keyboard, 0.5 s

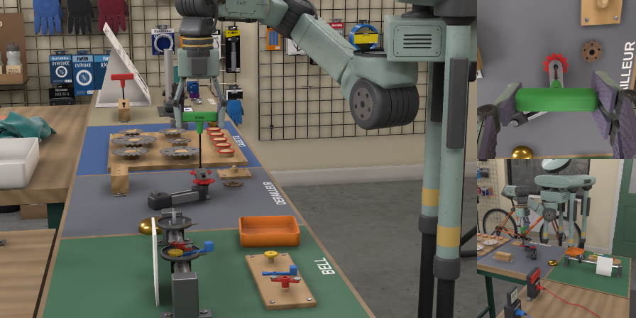R -85 302 1631, 0 100 0, 100 0 8, 73. Base. Camera 452, 0 23 97, 100 1 0

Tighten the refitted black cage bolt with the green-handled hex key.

> r5 w1 q46 x10
